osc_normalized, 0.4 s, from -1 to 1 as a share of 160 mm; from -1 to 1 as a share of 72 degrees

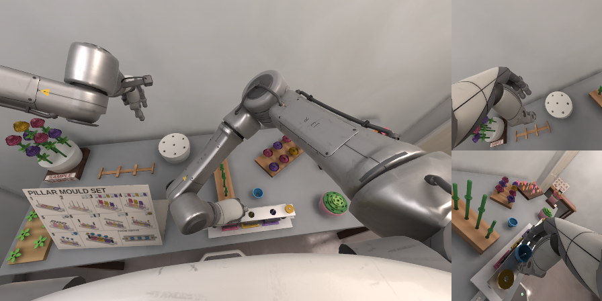R 303 -39 126, -1 -2 -100, 26 -97 2, 39, tips 14 22 134, 26 77 136, 7 77 135, -12 47 60. L 584 211 382, 0 0 -100, -98 -17 0, 40, tips 14 -23 134, 25 -79 136, 6 -79 135, -11 -43 71. Base. Head -6 55. Camera 128 -5 785, 56 -6 -82, -11 -99 0

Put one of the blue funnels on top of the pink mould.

[0.000, 0.000, -0.012, 0.000, 0.000, 0.000, 0.54, 0.000, 0.000, 0.000, 0.000, 0.000, 0.000, 0.000, 0.000, 0.000, 0.000, 0.000, 0.000, 0.000, 0.000, 0.000, 0.000, 0.000, 0.000, 0.23, 0.000, 0.000, 0.000, 0.000, 0.000, 0.000, 0.000, 0.000, 0.000, 0.000, 0.000, 0.000, 0.000, 0.000, 0.000, 0.000, 0.000]
